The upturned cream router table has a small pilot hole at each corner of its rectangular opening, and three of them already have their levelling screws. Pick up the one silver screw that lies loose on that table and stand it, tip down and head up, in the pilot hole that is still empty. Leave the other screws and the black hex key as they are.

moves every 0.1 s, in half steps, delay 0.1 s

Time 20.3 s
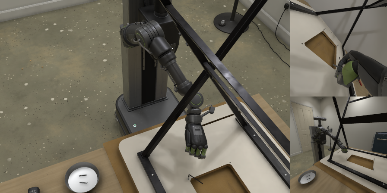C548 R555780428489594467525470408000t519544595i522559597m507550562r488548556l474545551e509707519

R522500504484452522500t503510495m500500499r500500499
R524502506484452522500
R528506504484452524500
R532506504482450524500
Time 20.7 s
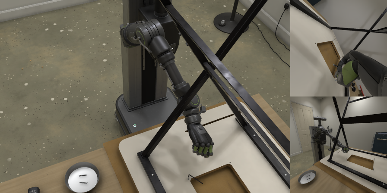C548 R560781428488587453558468426000t519544595i522559597m507550562r487548556l474545551e508707519

R536506504482452524500
R540506504482452526500
R546508502482454528500
R554508500484454530500
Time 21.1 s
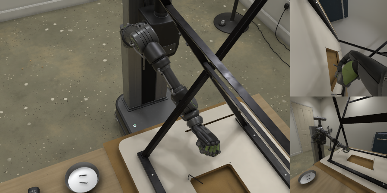C548 R567782428492579439584473454000t519544595i522559597m507550561r487547556l474545551e504710515

R560512500484456532500
R566512499486458534500
R566514499488462532500
R564512498490466532500
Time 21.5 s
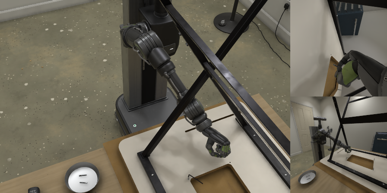C548 R578785427495570429598490484000t519544595i522559597m507550561r487547556l474545551e510716513

R550510498492476526500
R538506500494484518500
R524504502498490510500
hold
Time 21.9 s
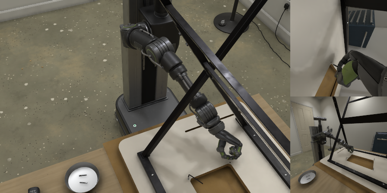C548 R589787427496566425600508503000t519544595i522559597m507550561r487547556l474545551e520724514

Rt502506498i502491494
R500496502498500500500t501502500i501494495r500501499l500500499
hold
hold
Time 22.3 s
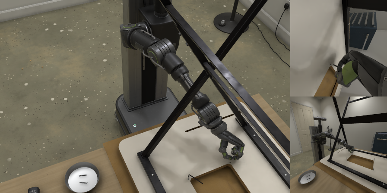C548 R590787427497565424599510505000t519544595i522559597m507550561r487548556l474545551e521726514

R502506498
R504512494
R504512494
R504506496
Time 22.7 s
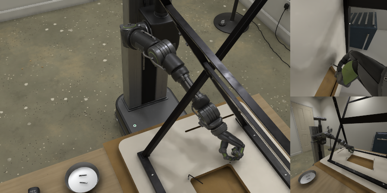C548 R590789426497565424599511505000t519543596i522559596m507550561r488548555l474545550e522728514

R504502496
R504504498
hold
R498502502
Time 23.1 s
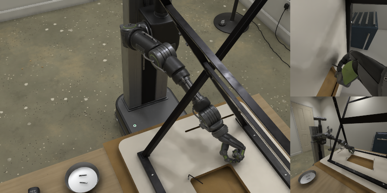C548 R591790425497565424599510505000t519543596i522559596m507550561r488548555l474545550e522731514

R496502504
R496504504
Rt502504499i502493495
R500502504t501504499
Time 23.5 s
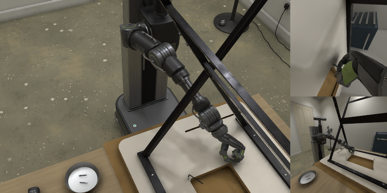C548 R591790425497565424599511505000t519543596i522559596m507550561r488548555l474545550e522730514

R500500504498500498500i501494496m500501500
R498498506494500494500
R496498506488500492500t501504498
R498496506486500490500
